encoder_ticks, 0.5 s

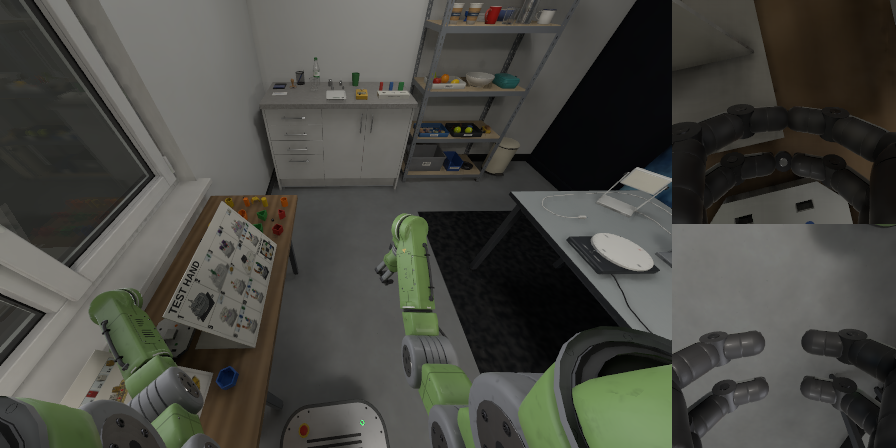R joints 7 -2 39 75 119 149 8, 501 -248 96, 0 0 -100, -25 97 0, 23, tips 18 -19 131, 18 19 130, -18 19 130, -18 -19 130. L joints 44 -7 58 40 112 128 -21, 295 538 37, -40 14 -90, 32 95 0, 0, tips 19 8 130, 18 -5 130, -18 -13 130, -18 13 130. Torso joints 714. Base. Camera 112 -7 801, 68 -7 -73, -10 -100 0
2126,2031,2496,2905,3402,3740,2135,23,18,-19,131,18,19,130,-18,19,130,-18,-19,130,2551,1964,2713,2503,3319,3499,1810,0,19,8,130,18,-5,130,-18,-13,130,-18,13,130,714,0,0,2048

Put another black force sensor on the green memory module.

2126,2031,2496,2905,3402,3740,2135,23,18,-19,131,18,19,130,-18,19,130,-18,-20,130,2552,1943,2742,2513,3317,3518,1786,0,19,6,129,18,-2,129,-18,-10,129,-18,10,129,714,0,0,2048
